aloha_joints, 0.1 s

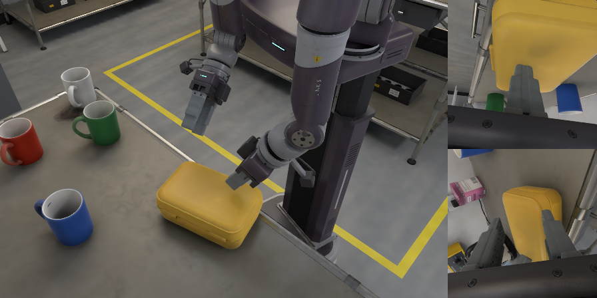R joints -45 48 26 125 11 -70 -85, 364 63 139, 65 41 -64, -54 -34 -77, 50. L joints 31 21 63 98 -78 -34 -14, 352 226 104, 36 -42 -83, 85 52 11, 0. Torso joints 909. Camera 627 674 694, -35 -63 -69, -87 49 -1
[0.549, 0.369, 1.097, 1.703, -1.363, -0.590, -0.248, 0.00, -0.792, 0.840, 0.452, 2.189, 0.188, -1.215, -1.486, 0.53, 0.909]

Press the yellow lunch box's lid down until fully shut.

[0.588, 0.299, 1.012, 1.814, -1.457, -0.580, -0.182, 0.43, -0.793, 0.841, 0.454, 2.189, 0.190, -1.218, -1.485, 0.53, 0.909]
